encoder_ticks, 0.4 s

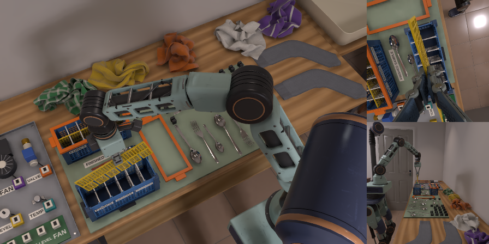R joints -28 31 26 87 -16 68 -32, 402 369 1106, 0 -5 -100, -100 1 0, 2. Torso joints 432. Base. Camera -107 456 2134, 44 -27 -86, -49 -87 2
1733,2398,2342,3037,1866,2819,1679,2,432,0,0,2048

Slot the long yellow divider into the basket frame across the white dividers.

1805,2372,2368,3131,1921,2685,1624,0,431,0,0,2048
